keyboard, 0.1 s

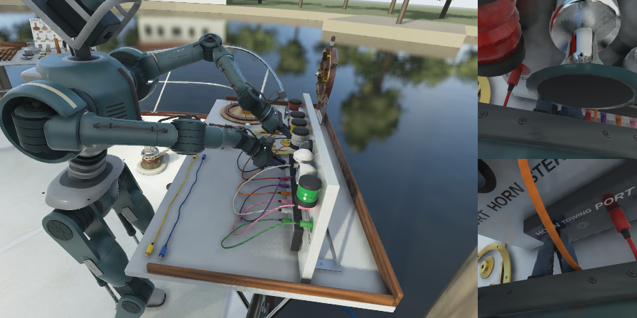R 194 552 878, 83 55 12, -10 35 -93, 13. L 221 442 896, 81 58 -9, -11 0 -99, 13. Base. Camera 1494, 3 52 85, 100 -6 0

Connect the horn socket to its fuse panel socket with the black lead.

R> z14 L> z14
